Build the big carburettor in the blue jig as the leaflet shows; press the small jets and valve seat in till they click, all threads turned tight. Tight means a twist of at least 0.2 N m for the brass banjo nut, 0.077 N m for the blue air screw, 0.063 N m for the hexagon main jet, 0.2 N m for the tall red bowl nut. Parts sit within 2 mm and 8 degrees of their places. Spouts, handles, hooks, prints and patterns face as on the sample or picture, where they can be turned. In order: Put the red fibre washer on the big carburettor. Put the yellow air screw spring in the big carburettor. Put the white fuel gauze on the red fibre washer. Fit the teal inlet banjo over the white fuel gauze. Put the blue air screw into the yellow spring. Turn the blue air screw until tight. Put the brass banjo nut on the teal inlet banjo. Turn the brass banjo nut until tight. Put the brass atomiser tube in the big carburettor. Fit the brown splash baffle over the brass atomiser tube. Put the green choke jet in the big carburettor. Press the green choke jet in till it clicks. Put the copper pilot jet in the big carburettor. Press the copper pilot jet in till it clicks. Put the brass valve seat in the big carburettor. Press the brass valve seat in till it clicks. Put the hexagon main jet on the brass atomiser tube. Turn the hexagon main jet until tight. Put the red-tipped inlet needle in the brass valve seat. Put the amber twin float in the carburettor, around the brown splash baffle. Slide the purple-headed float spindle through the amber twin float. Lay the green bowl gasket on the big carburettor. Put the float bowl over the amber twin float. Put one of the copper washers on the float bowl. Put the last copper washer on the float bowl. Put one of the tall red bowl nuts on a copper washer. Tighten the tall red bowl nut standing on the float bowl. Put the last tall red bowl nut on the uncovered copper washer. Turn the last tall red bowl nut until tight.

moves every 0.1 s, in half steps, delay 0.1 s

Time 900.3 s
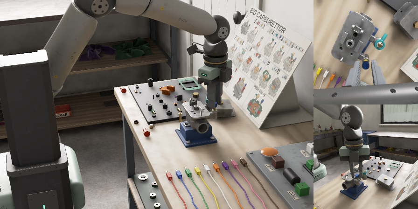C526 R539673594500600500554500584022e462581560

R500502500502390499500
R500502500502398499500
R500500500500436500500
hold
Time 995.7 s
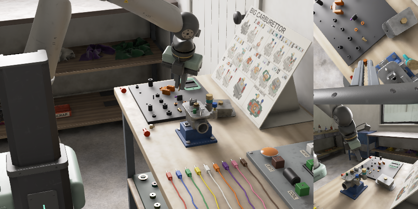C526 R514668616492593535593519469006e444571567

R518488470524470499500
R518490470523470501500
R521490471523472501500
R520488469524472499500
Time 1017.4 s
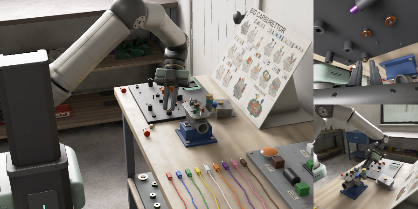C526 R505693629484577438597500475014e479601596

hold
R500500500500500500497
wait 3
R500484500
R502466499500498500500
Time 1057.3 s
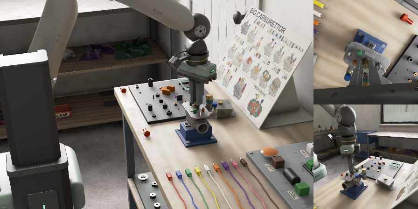C526 R525672596500600500428500570011e447573578

hold
hold
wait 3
R500498500500498500508
R500498500500490500500
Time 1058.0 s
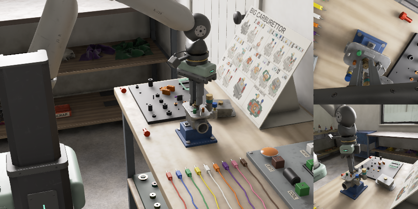C526 R525672596500600500429500570011e447573578

R500498500500452500500
R500500500500414500500
R500500500500398500500
R500500500500396500500
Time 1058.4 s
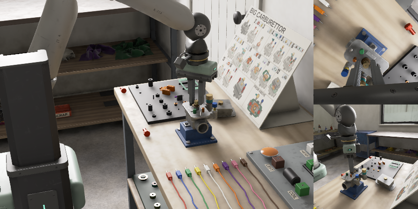C526 R525672596500600500409500542019e447573577

R500500500500394500500e504500482
R500500500500394500500
R499500498500394500500
R498500501500394500500
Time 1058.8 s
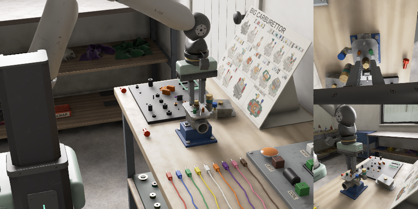C526 R525672596500600500407500464019e447573574

R500500500500394500500
R500502500501396502500e507502483
R500502500501396502500
R500500500500394500500
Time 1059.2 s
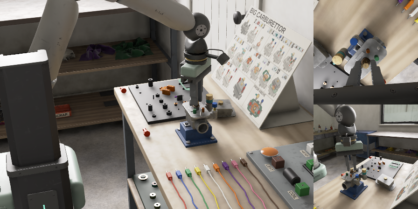C526 R525672597500600500461500408019e448573571

R500500500500394500500
R500500500500394500500e506502481
R500500500500394500500
R500500500500394500500
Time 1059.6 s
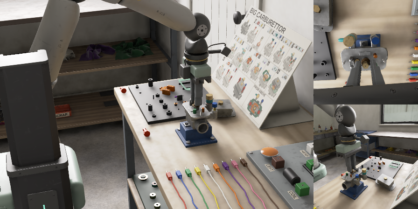C526 R525672596500600500539500408019e449573568

R501502502500394500500
R500500500500396500500e508504480
R499500498500396500500
R499500498500394500500
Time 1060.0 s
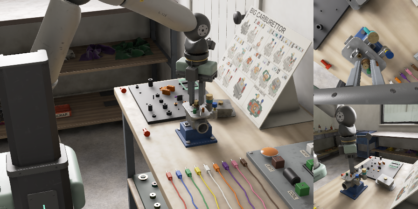C526 R525672597500600500593500464019e450574564

R501500502500394500500
R500500500500394500500e508506477
R500500500500394500500
R500500500500396500500
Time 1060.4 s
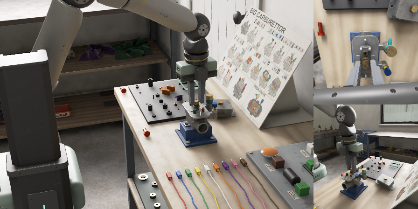C526 R525672597500600500591500542019e452575560

R500500500500396500500e510508472
R500500500500402500500
R500500500500438500500
hold
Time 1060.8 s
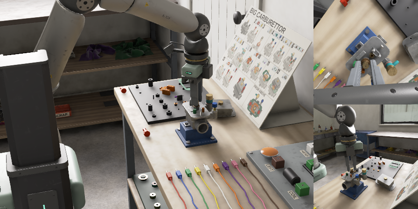C526 R525672596500600500535500594019e454577554

hold
hold
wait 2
R500502500
hold
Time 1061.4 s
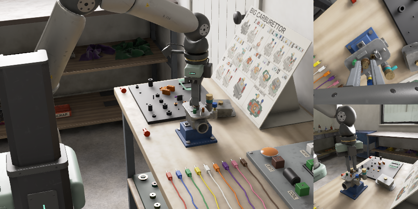C526 R525672597500600500526500597019e454577554

hold
hold
R500500500500502500495
R502500499500510500500
R500500500500546500495
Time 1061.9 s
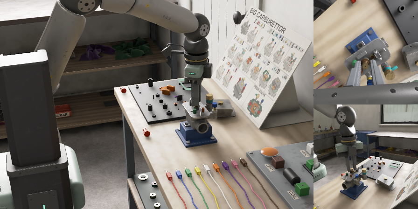C526 R525672597500600500527500596014e454577554

R500500500500586500500
R500500500500604500497
R500500500500606500500e492494520
R500500500500606500497
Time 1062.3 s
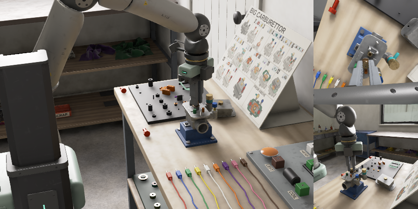C526 R525672596500600500573500569011e453575558

R500500500500606500500
R500500500500606500497
R500500500500604500500
R500498500500604500500e494496514
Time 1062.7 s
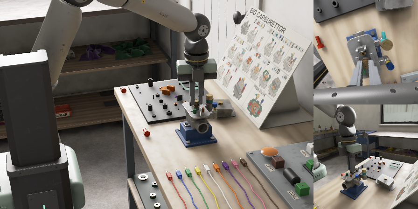C526 R525672596500600500600500495011e451574563

R500496500500606500500
R500496500500606500500
R500494500500606500500
R500494500500608500500e493498513
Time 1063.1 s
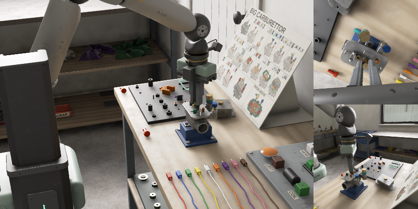C526 R525672596500600500567500426011e450573567

R500494500500608500500
R500494500500606500505
R500496500500606500500
R500496500500606500505
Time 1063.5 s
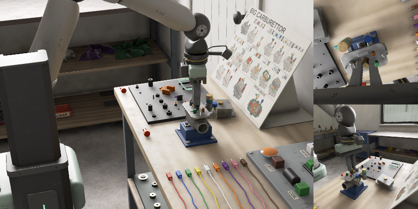C526 R525672596500600500492500400012e448573570

R500496500500606500505e498498508
R500498500500606500500
R500498500500608500500
R500498500498608501500
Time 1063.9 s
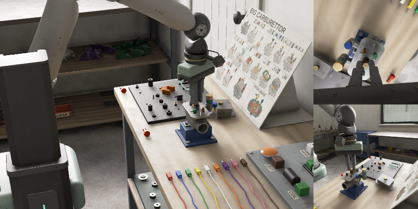C526 R525672596500600500423500436013e448573573

R500498500500606500500
R500498500500606500500e495500507
R500498500500606500500
R500500500500606500500
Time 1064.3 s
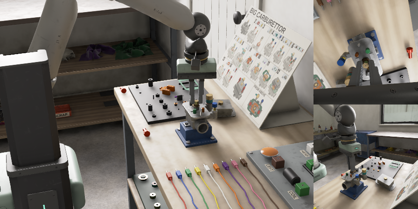C526 R525671596500600500401500511012e447573576

R500500500499600498500
R500500500498562501500
R500500500500522500500
R500500500500504500505
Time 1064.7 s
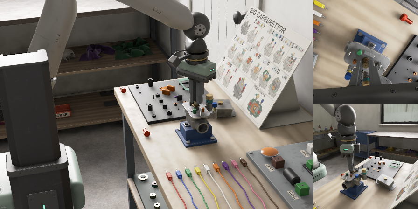C526 R525671596500600500428500570011e446573578

hold
hold
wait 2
R500500500500500500510
R500500500500500500508
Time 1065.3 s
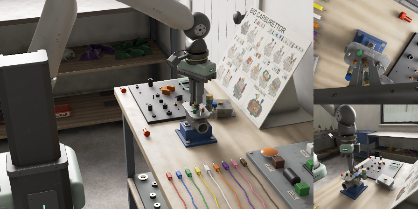C526 R525671596500600500430500571011e446573578

hold
hold
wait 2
R500486500502498499500
R497470504504494498500
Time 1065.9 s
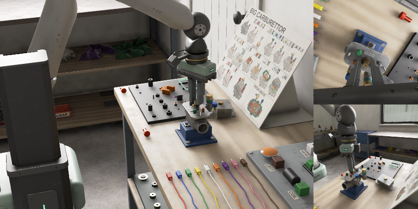C526 R525671596500600500429500571019e445573578

R489466522508486498500
R480472543514478497500
R470488559520474494500
R463508567520472496500
